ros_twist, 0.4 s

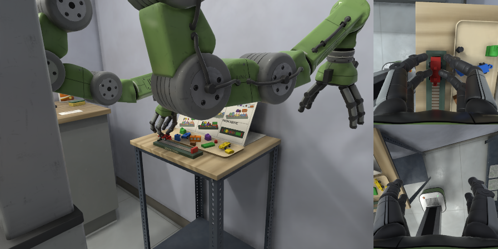R 592 -288 205, 14 9 -99, -19 -97 -11, 126, tips 18 -74 147, 18 74 147, -18 74 147, -18 -74 147. L 465 311 65, 0 37 -93, 100 0 0, 30, tips 18 23 147, 18 -23 147, -18 -14 144, -18 14 144. Base. Camera -179 -492 389, 67 68 -28, 70 -71 -4

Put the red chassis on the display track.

right_twist: {linear: {x: 0.000, y: 0.000, z: 0.000}, angular: {x: 0.00, y: 0.00, z: 0.00}}
right_gripper: {position: 0.126}
right_thumb: {thumb_x: 0.000, thumb_y: 0.000, thumb_z: 0.000}
right_index: {index_x: 0.000, index_y: 0.000, index_z: 0.000}
right_middle: {middle_x: 0.000, middle_y: 0.000, middle_z: 0.000}
right_ring: {ring_x: 0.000, ring_y: 0.000, ring_z: 0.000}
left_twist: {linear: {x: 0.000, y: 0.000, z: -0.010}, angular: {x: 0.00, y: 0.00, z: 0.00}}
left_gripper: {position: 0.030}
left_thumb: {thumb_x: 0.000, thumb_y: 0.000, thumb_z: 0.000}
left_index: {index_x: 0.000, index_y: 0.000, index_z: 0.000}
left_middle: {middle_x: 0.000, middle_y: 0.000, middle_z: 0.000}
left_ring: {ring_x: 0.000, ring_y: 0.000, ring_z: 0.000}
cmd_vel: {linear: {x: 0.000, y: 0.000}, angular: {z: 0.000}}
